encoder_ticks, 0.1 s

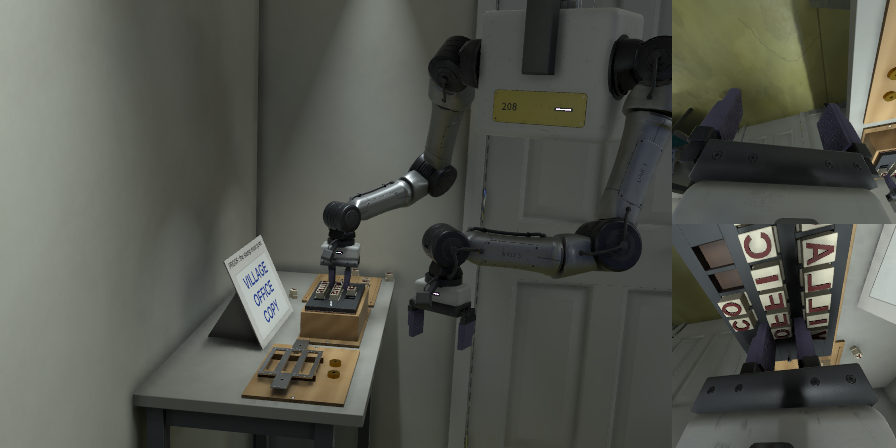R joints -37 22 21 108 30 -78 -42, 160 -463 89, 0 0 -100, 50 -87 0, 26. L joints 21 -1 -42 80 14 -96 41, 449 -2 138, 0 0 -100, 0 -100 0, 94. Torso joints 596. Base. Camera 1644 666 612, -78 -60 -19, -62 79 3
1626,2298,2285,3279,2393,1158,1574,26,2293,2040,1572,2954,2204,953,2520,94,596,0,0,2048

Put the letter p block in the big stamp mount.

1622,2300,2289,3289,2396,1151,1577,26,2293,2040,1572,2954,2204,953,2520,94,596,0,0,2048
